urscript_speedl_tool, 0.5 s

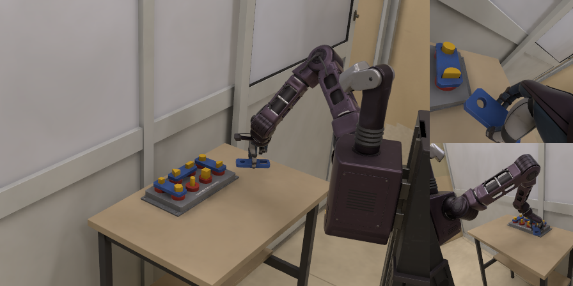R 174 968 1826, 1 100 0, -1 0 100, 37, tips 13 13 105, 20 62 106, 6 63 105, -9 34 50, -18 33 46. Base. Camera 1051, 2 44 90, 100 -5 0

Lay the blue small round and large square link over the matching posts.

speedl(in_tool([0.213, -0.062, -0.034, 0.00, -0.01, -1.08]), a=5)
rq_move(187)
set_thumb([0.000, 0.000, 0.000])
set_index([0.000, 0.000, 0.000])
set_middle([0.000, 0.000, 0.000])
set_ring([0.000, 0.001, -0.004])
set_little([-0.001, 0.003, -0.003])
set_base([0.000, 0.000, 0.000])
